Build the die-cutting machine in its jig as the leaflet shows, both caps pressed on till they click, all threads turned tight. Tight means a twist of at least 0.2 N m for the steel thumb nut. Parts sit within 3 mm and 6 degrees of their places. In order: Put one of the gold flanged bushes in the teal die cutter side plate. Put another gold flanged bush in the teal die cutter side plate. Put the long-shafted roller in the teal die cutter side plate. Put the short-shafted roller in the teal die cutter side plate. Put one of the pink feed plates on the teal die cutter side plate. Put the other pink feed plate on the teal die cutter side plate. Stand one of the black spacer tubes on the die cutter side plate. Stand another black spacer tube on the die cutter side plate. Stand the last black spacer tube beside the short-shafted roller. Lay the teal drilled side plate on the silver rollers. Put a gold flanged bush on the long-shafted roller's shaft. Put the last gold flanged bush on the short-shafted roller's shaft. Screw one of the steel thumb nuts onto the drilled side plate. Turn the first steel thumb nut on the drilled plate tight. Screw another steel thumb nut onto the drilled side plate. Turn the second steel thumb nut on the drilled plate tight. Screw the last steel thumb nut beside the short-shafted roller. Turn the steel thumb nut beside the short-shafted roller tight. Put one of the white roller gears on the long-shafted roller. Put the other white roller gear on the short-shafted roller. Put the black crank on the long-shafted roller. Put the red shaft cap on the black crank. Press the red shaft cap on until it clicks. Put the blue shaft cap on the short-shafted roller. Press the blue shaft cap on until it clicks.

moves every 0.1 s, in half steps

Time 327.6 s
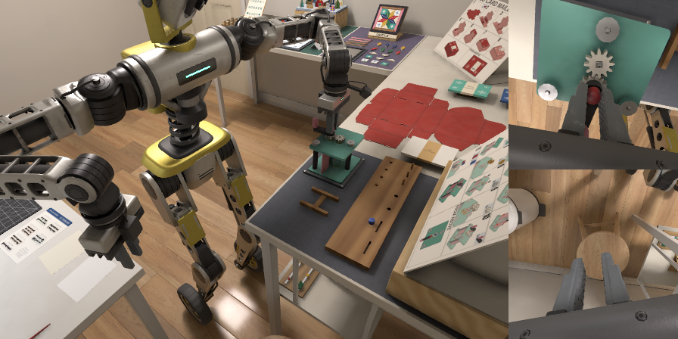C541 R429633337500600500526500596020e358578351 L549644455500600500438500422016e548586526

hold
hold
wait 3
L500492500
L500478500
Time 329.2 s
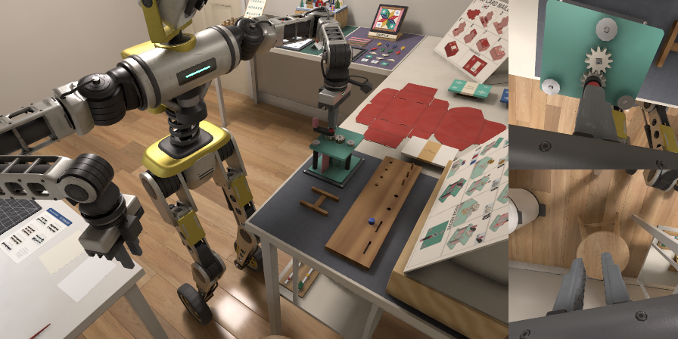C541 R429633337500600500526500596020e358578351 L549640455500600500438500422000e548585527

hold
hold
L500504500
L500510500
L500514500
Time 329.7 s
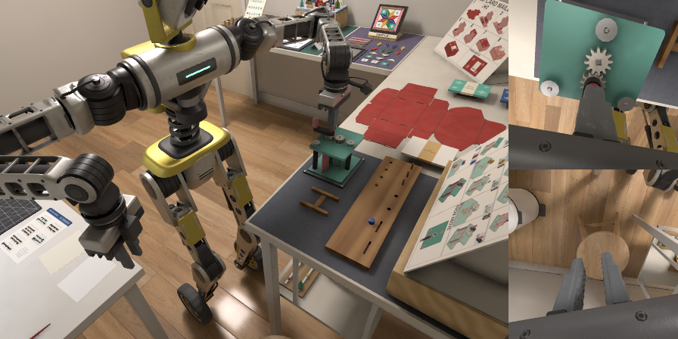C541 R429633337500600500526500596020e358578351 L549641454500600500438500422000e548586527

L500514500
L500518500
L498522501
L500524500
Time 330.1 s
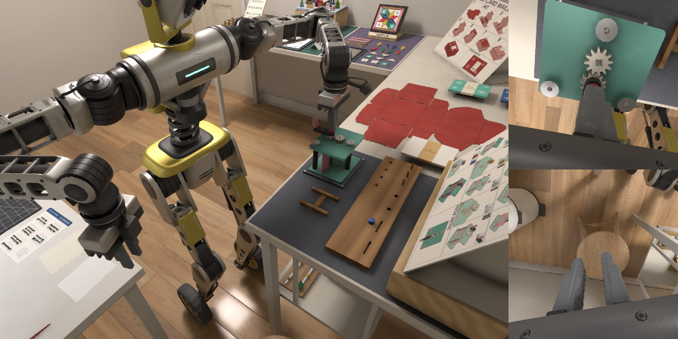C541 R428633338500600500526500596020e358578351 L549641454501600500438500422000e548586527

hold
hold
L500496500501500502532
L502476493
L511484458
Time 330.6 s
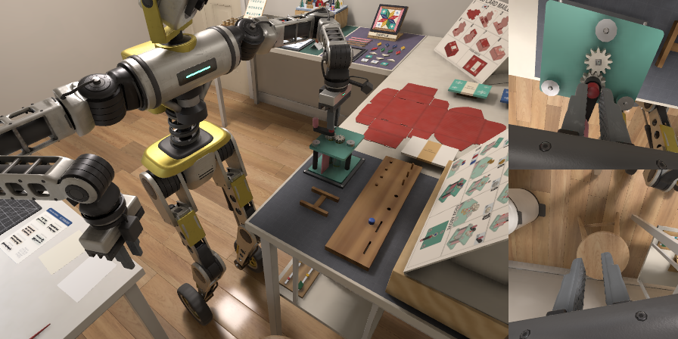C541 R429633337500600500526500596020e358578351 L549639454500600500438500422030e549586526

L517508419
L524530398
L527534395
L526534398
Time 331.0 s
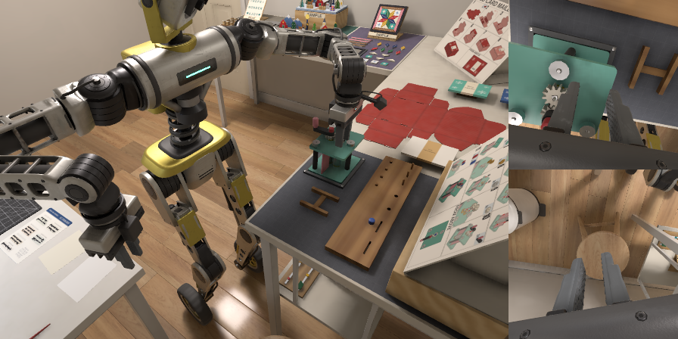C541 R429633337500600500526500596020e358578351 L554644434499600500438500422032e556599506

L524534398
L526536398
L528536397
L526536398
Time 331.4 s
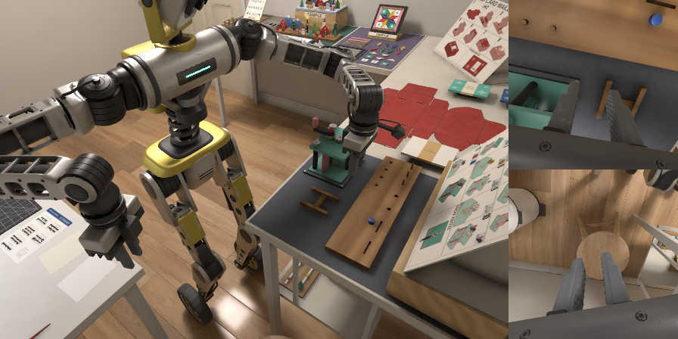C541 R429633337500600500526500596020e358578351 L558650415499600501438500422032e557605483

L526536398
L526536399
L525538408
L518540437
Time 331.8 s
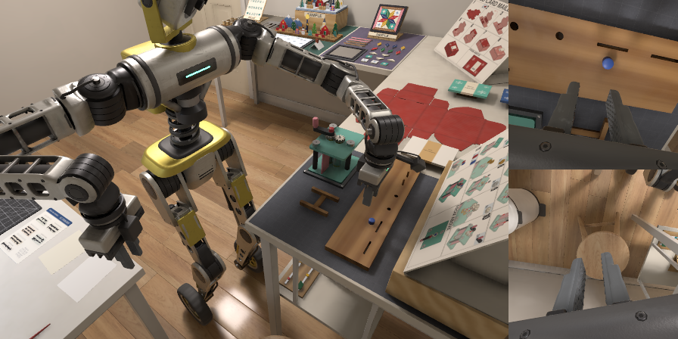C541 R429633337500600500526500596020e358578351 L564659391499600501438500422032e553607462

L510542468
L506526490
L504510499
hold
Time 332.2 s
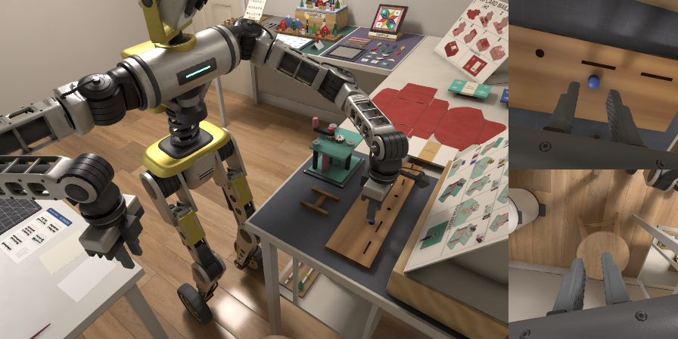C541 R429633338500600500526500596020e358578351 L565665387500600500438500422032e551608457

hold
L500518500
L499536498
L499542498
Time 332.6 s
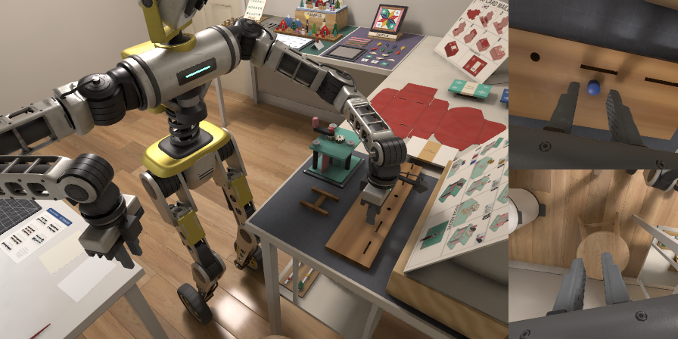C541 R429633337500600500526500596020e358578351 L565670386500600500438500422032e550609457

L499536498
L500520500
hold
hold
L500502500500500500468
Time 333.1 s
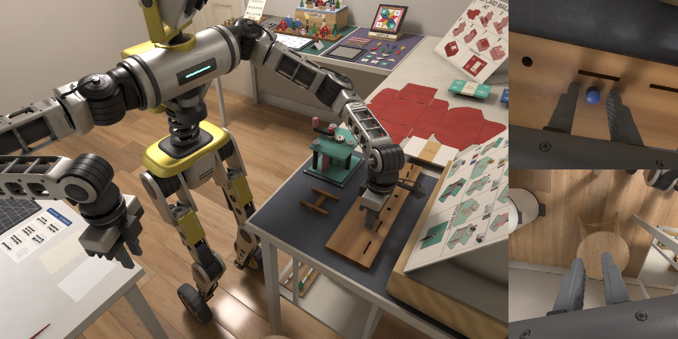C541 R429633337500600500526500596020e358578351 L565674386500600500438500422032e549611456

hold
L500500500
hold
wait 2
L500474500
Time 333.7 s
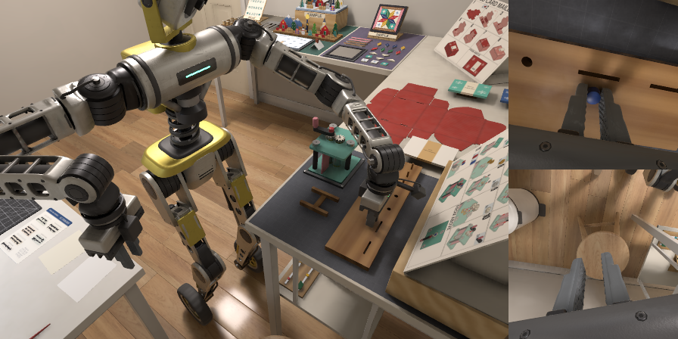C541 R429633337500600500526500596020e358578351 L565674386500600500438500422015e549611456

L500448506
L494438537
L488440570
L485448591
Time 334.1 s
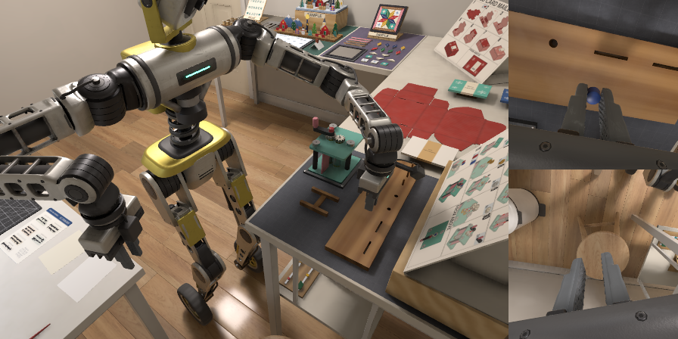C541 R429633337500600500526500596020e358578351 L564662394500600499438500422015e554608466

L483454598
L482456600
L482456602
L482456602
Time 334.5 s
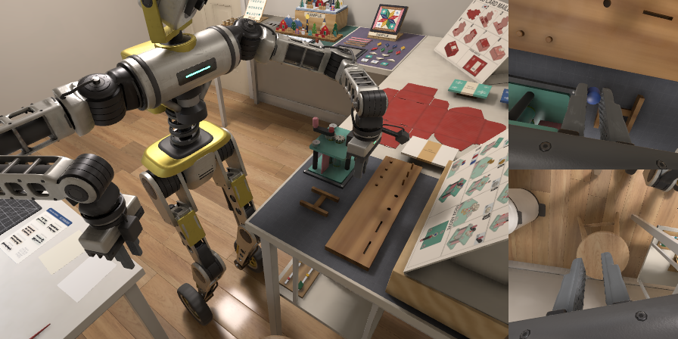C541 R429633337500600500526500596020e358578351 L561652415500600499438500422015e558604487

L482456600
L484456600
L484458600
L482460600
